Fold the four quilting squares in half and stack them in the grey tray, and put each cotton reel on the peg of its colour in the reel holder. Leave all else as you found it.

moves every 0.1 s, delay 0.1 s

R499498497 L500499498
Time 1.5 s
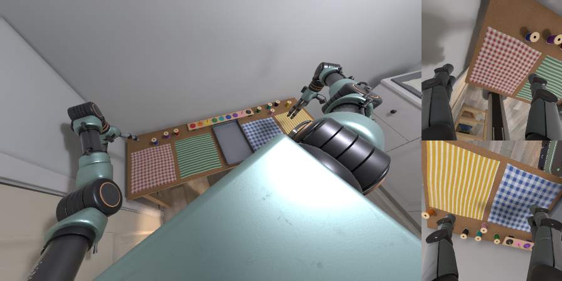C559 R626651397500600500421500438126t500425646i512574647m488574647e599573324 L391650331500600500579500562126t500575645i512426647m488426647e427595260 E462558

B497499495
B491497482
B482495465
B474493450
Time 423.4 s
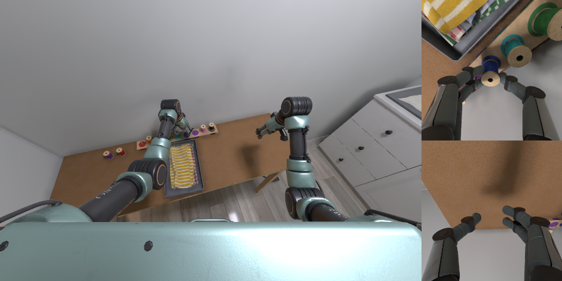C557 R566641353492597524405499470037t500472645i512527647m488527646e574622269 L460669379512597520415500553021t500519645i512480646m488482646e448610288 E500556

Lt500491497i500510497
L500499499
hold
hold
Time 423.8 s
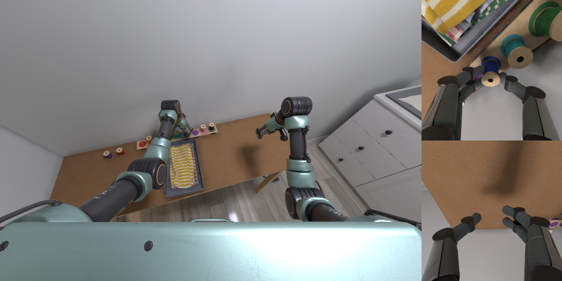C557 R566641353492597524405499470037t500472645i512527647m488527646e574622269 L460670379512597520415500553021t500520645i512480646m488482646e448610288 E500556

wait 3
Lt500491497i500509497m500505498
Lt500496499i500504499m500502499
Lt500501500i500499500m500499500
Lt500502500i500498500m500498500
Lt500503500i500497500m500497500
Lt500504500i500496500m500496500
Lt500505500i500495500m500494500
Li500497500m500494500
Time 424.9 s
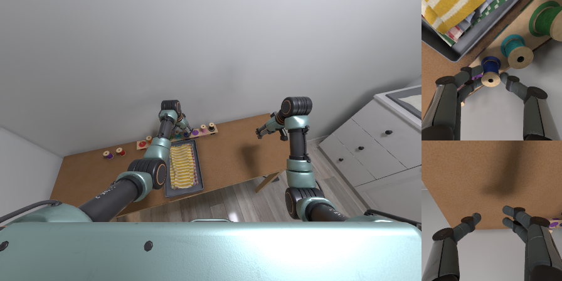C557 R566641353492597524405499470037t500472645i512527647m488527646e574622269 L460670379512597520415500553028t500523645i512477646m488479646e448610288 E500556

Lt500503500i500498500
hold
hold
L499494498
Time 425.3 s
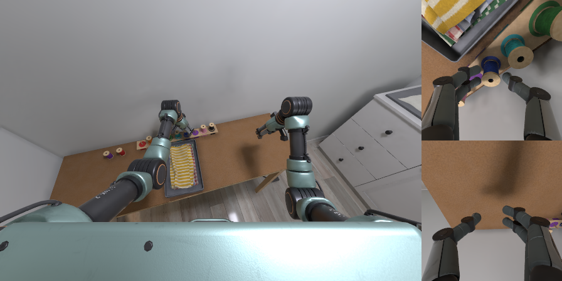C557 R566641353492597524405499470037t500472645i512527647m488527646e574622269 L460670379512597520415500553037t500528645i512473646m488473646e448610288 E500556

L499488498
L500484499
L500481499
L498482497
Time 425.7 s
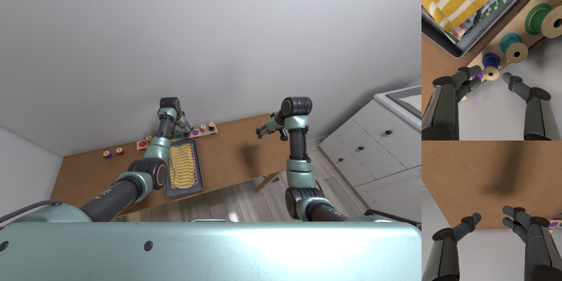C557 R566641353492597524405499470037t500472645i512527647m488527646e574622269 L460665379512597520415500553037t500528645i512473646m488473646e449610287 E500556

L495486495
L488489489500499499500
L480490482501499499500
L473491477
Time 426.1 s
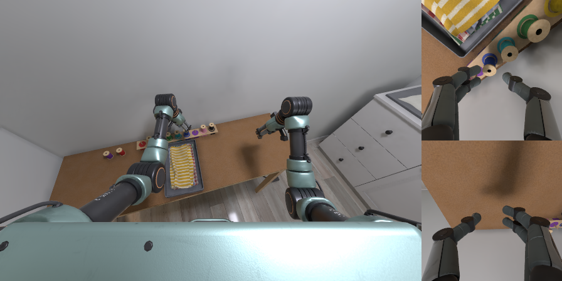C557 R566641353492597524405499470037t500472645i512527647m488527646e574622269 L457659376512597520414500552037t500528645i512473646m488473646e447612285 E500556

L467493474501500499500
L465495475501499499500
L466497478
L466498479
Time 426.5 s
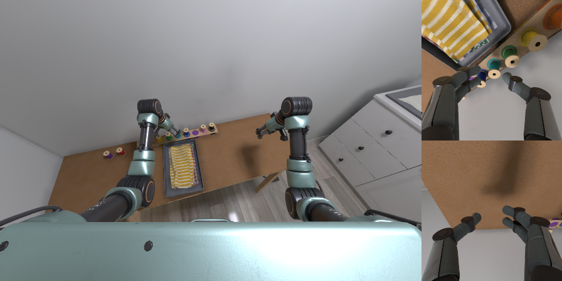C557 R566641353492597524405499470037t500472645i512527647m488527646e574622269 L443656366513597522414500551037t500528645i512473646m488473646e438619276 E500556

L465498479
L463498478500499500500
L461498479
L459499480500499499500
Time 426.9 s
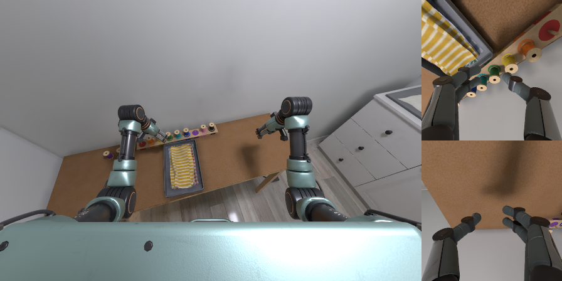C557 R566641353492597524405499470037t500472645i512527647m488527646e574622269 L428656356513597523414500550037t500528645i512473646m488473646e424622268 E500556

L460499482500499499500
L459499483500499500500
L459499485499499500500
L458500487
